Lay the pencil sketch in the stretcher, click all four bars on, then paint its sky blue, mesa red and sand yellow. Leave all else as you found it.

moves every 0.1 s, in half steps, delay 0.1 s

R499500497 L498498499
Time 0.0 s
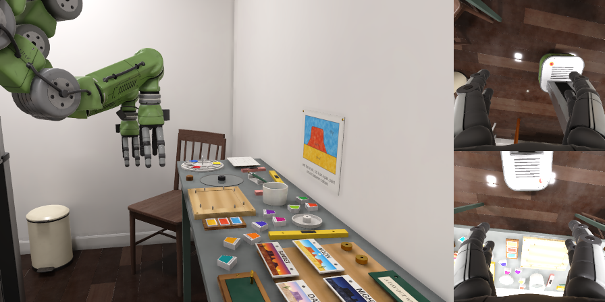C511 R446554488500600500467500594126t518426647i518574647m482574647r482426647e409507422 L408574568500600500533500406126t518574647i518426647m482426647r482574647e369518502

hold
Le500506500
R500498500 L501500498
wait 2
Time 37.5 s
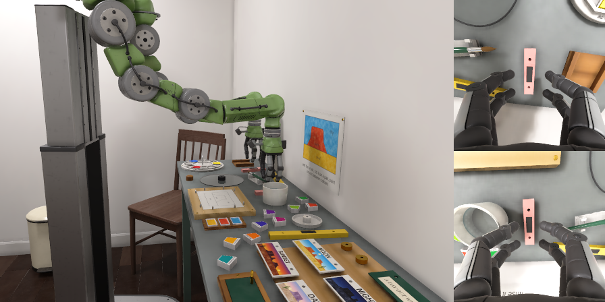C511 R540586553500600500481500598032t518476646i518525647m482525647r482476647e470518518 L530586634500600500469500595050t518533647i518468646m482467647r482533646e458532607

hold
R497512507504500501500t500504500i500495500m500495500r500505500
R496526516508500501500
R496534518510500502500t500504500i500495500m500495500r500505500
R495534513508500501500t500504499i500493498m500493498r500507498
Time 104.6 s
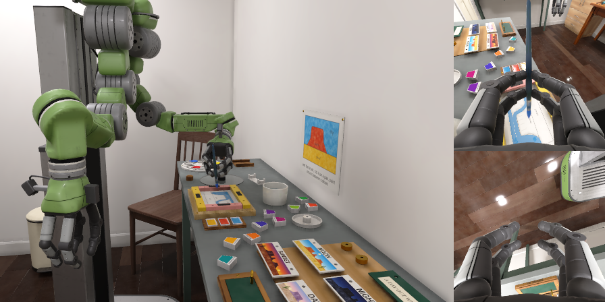C511 R430579393500600500516500599029t518477647i518522646m482523647r482477647e422527469 L491571516487550415401500515003t519508646i518489645m482490645r482509646e425534590

L532498407
L532498407
L532500407
L531506411
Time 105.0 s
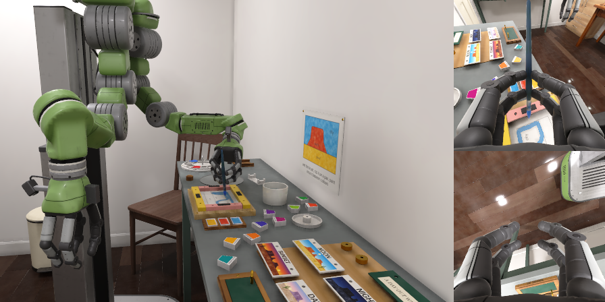C511 R431579393500600500516500599029t518477647i518522646m482523647r482477647e422527469 L498571496486550414401500516003t519508646i518489645m482490645r482509646e437533582

L528512419
L520522439
L513526464
L506520485
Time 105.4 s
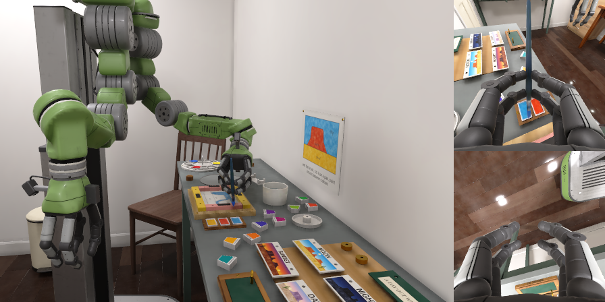C511 R431579393500600500516500599029t518477647i518522646m482523647r482477647e422527469 L504573479486550414401500516003t519508646i518489645m482490645r482509646e448531573

hold
hold
hold
L497512501
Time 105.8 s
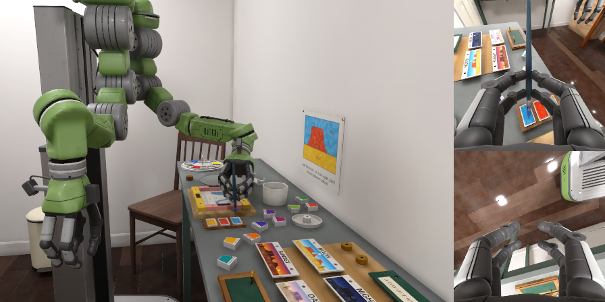C511 R430579394500600500516500599029t518477647i518522646m482523647r482477647e422527469 L505576477487550414401500515003t519508646i518489645m482490645r482509646e449531572

L497526501
L499528502
L499520502
L501510492
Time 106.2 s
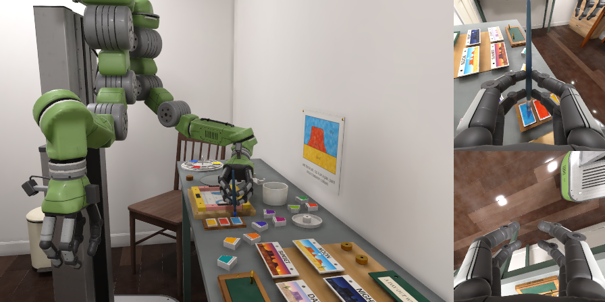C511 R430579393500600500516500599029t518477647i518522646m482523647r482477647e422527469 L505580477487550414401500515003t519508646i518489645m482490645r482509646e450531571

L500504483
L502500477
L502500477
L500500496
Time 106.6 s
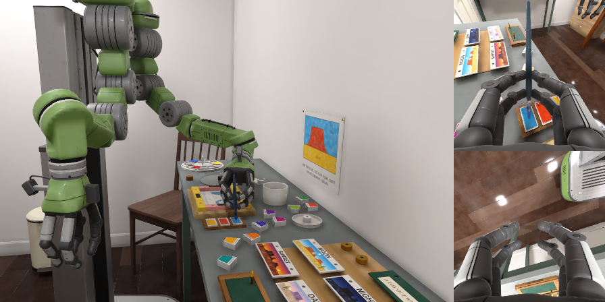C511 R430579394500600500516500599029t518477647i518522646m482523647r482477647e422527469 L506582474487550414401500515003t519508646i518489645m482490645r482509646e452531569

L496500516t499474484m500534479
L492500527
L492502527
L496502511
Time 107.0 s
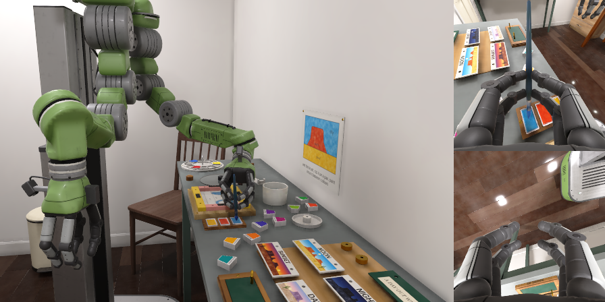C511 R430579393500600500516500599029t518477647i518522646m482523647r482477647e422527469 L506581475487550414401500515003t519508646i518489645m482490645r482509646e451531570

L502502490
L504500478
L502496477
L501480492
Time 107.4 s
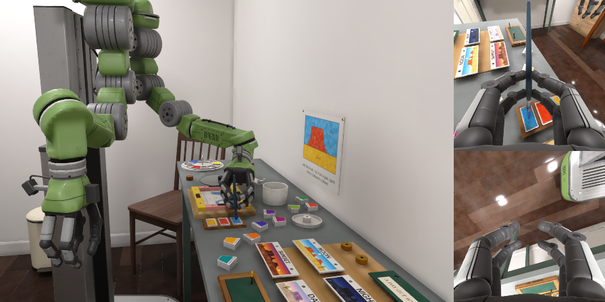C511 R430579394500600500516500599029t518477647i518522646m482523647r482477647e422527469 L506582474487550415401500515003t519508646i518489645m482490645r482509646e452531569

L497460514
L492446544
L489446569
L487464587
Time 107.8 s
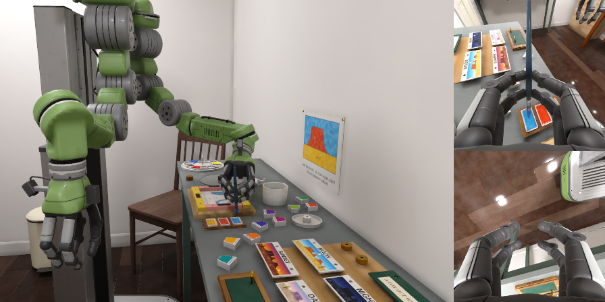C511 R431579393500600500516500599029t518477647i518522646m482523647r482477647e422527469 L506575476487550415401500515003t518508646i518489645m482490646r482509646e450530571

L485486597
L486498601
L486500601
L486500601
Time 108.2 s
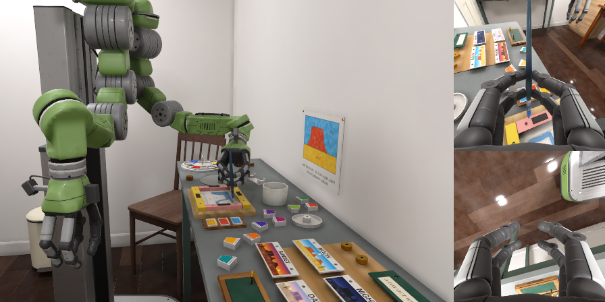C511 R430579394500600500516500599029t518477647i518522646m482523647r482477647e422527469 L503571495488550414401500514003t518508646i518489645m482490646r482509646e441532581

L486502601
L485506597
L486514589
L490524567
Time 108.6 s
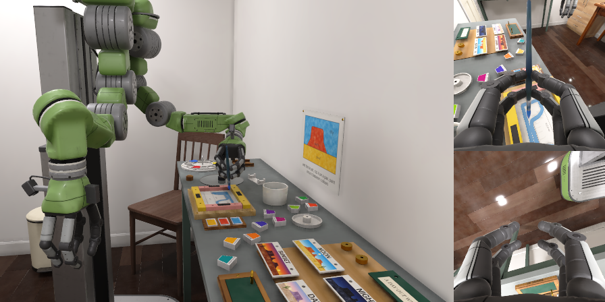C511 R430579393500600500516500599029t518477647i518522646m482523647r482477647e422527469 L500571515488550414401501514003t518508646i518489645m482490646r482509646e434533588

L495528543
L497522520
hold
L499500504
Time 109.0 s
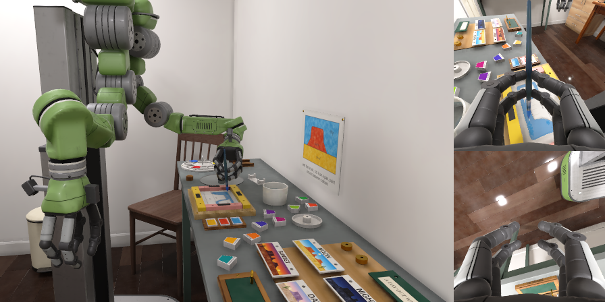C511 R430579393500600500516500599029t518477647i518522646m482523647r482477647e422527469 L499576525487550414401500515003t518508646i518489645m482490646r482509646e432534590

hold
L497500503
L497506501
L496512500
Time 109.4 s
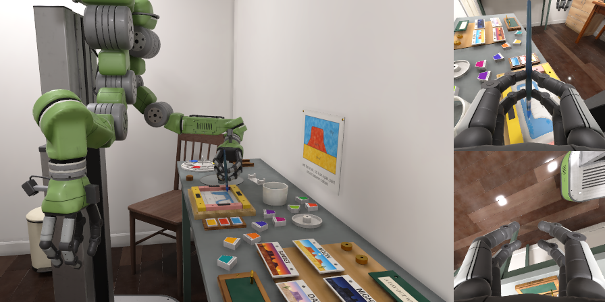C511 R430579393500600500516500599029t518477647i518522646m482523647r482477647e422527469 L499576525487550414401500515003t518508646i518489645m482490646r482509646e432534590

L495514502
L496512500
L498506493
L502502484
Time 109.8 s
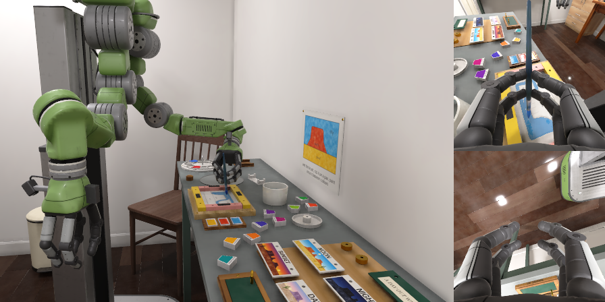C511 R430579393500600500516500599029t518477647i518522646m482523647r482477647e422527469 L499579525487550414401500515003t518508646i518489645m482490645r482509646e431534590

L504502472
L506500462
L508500460
L506500466t500473483i499537475
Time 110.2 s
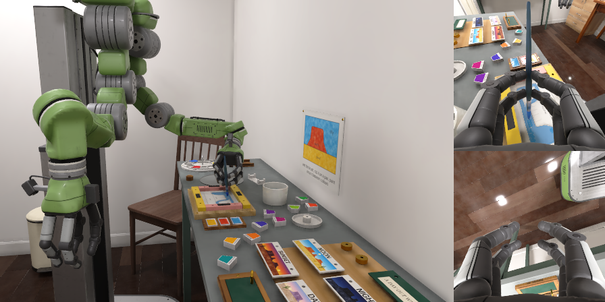C511 R430579394500600500516500599029t518477647i518522646m482523647r482477647e422527469 L500579520487550415401500515003t518508646i518489645m482490645r482509646e433535588

L495500473
L484500479
L498500493
L518500504
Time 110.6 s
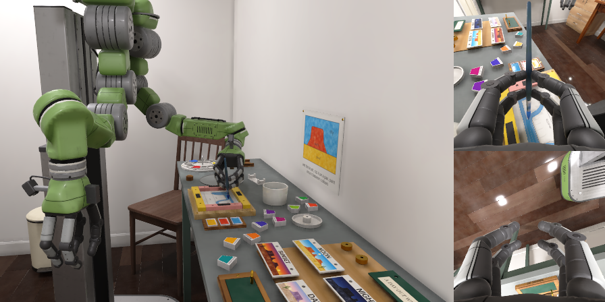C511 R431579393500600500516500599029t518477647i518522646m482523647r482477647e422527469 L499579513487551415401500515003t519508646i518489645m482489645r482509646e434535587

L522500499
L511500489i499537475m499534480r499464477
L490500488
L472500494
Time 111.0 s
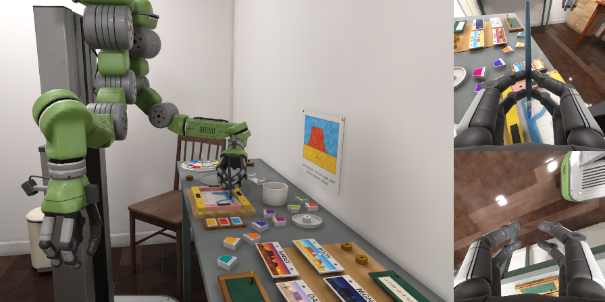C511 R430579393500600500516500599029t518477647i518522646m482523647r482477647e422527469 L502579512487550415401500515003t519508646i518489645m482490645r482509646e437534586

L455500496
L447500493
L454502487
L469502480
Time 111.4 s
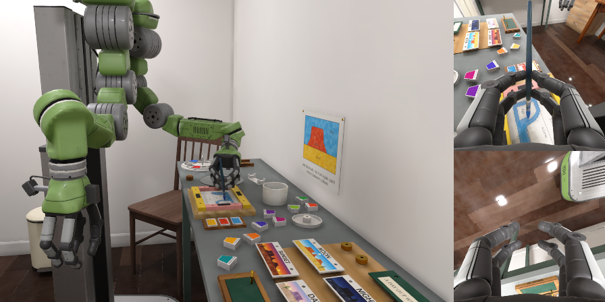C511 R430579393500600500516500599029t518477647i518522646m482523647r482477647e422527469 L495579510487551415401501515003t519508646i518489645m482489646r482509646e431535587

L498500489
L523500502
L541500511
L546502513
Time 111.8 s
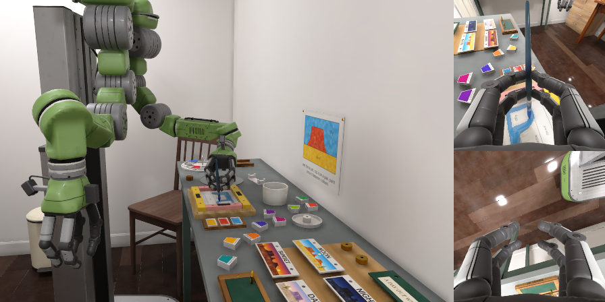C511 R430579393500600500516500599029t518477647i518522646m482523647r482477647e422527469 L494579508487550415401500515003t519508646i518489645m482490646r482510646e430535587

L542502513
L532502512
L519502501
L507502488
